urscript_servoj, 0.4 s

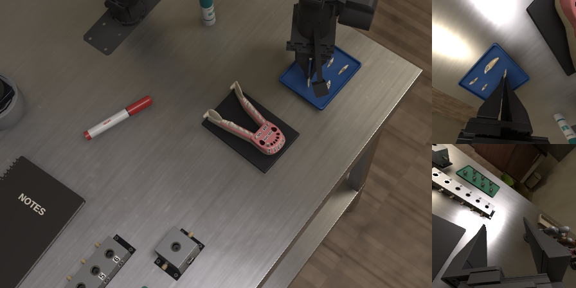R joints -46 -68 164 37 48 106, 275 -311 130, 86 8 -51, 41 -70 58, 75. L joints -19 24 97 59 91 103, 427 381 26, -2 0 -100, -85 -52 1, 4. Camera 749 -150 1166, -30 26 -92, 78 62 -8
servoj([-0.7945, -1.1916, 2.8622, 0.6510, 0.8340, 1.8434]) # right
rq_move(0) # right
servoj([-0.3282, 0.4161, 1.7011, 1.0383, 1.5804, 1.7928]) # left
rq_move(242) # left

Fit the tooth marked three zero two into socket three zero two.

servoj([-0.3259, 0.4161, 1.7272, 1.0131, 1.5805, 1.8480]) # left
rq_move(245) # left
